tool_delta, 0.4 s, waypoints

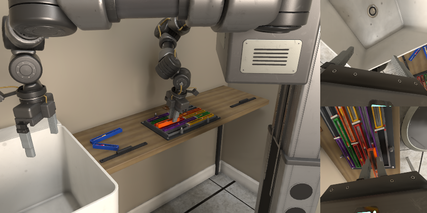R 48 536 1076, -17 96 20, 57 27 -78, 18. L -329 372 624, 0 100 0, 13 0 99, 110. Base. Camera 597, -1 41 91, 100 2 0

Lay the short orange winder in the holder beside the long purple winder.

R531526503500500499492 L500500500 B500500500
